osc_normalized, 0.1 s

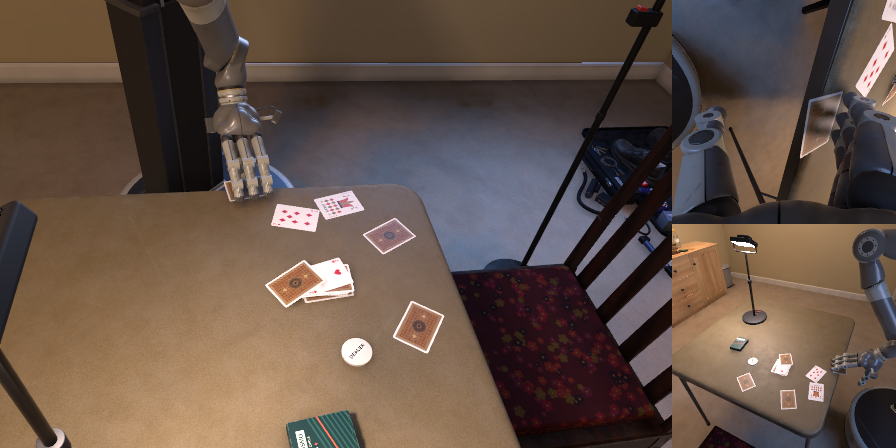R 343 -192 683, 46 -33 -82, 67 -47 57, 152, tips 0 -92 176, 30 86 180, 0 86 180, -30 86 180. Camera 965 -849 1479, -36 61 -71, 81 58 9

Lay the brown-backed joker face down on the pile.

[0.004, -0.003, 0.014, -0.023, -0.013, 0.001, -0.98, 0.000, 0.025, 0.008, 0.000, 0.000, 0.000, 0.000, 0.000, 0.000, 0.000, 0.000, 0.000]
